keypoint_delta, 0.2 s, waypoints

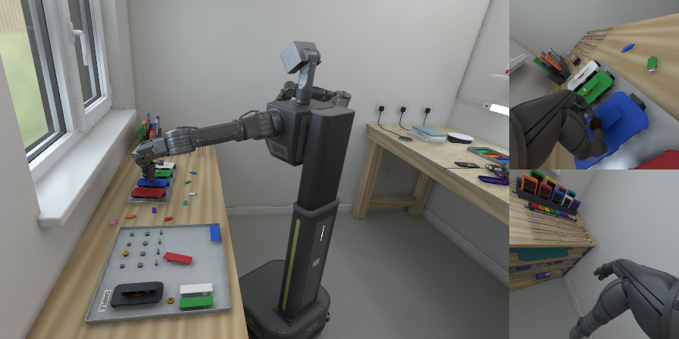R 145 442 1745, 1 100 0, -65 0 76, 81, tips 13 -11 103, 20 90 104, 5 89 105, -8 34 55, -18 33 50. L -439 680 1283, 0 100 -1, 13 -1 -99, 12, tips 15 -22 90, 16 -57 92, 6 -37 60, -8 -35 54, -18 -33 49. Base. Camera 1525, 3 42 91, 100 -8 0

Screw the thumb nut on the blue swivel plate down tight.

R500500500497501504501500496t500500500m500500500r500500499l500500499 L500500500498501512501501488t501494498i500507498m500500500l500500500 B500500500
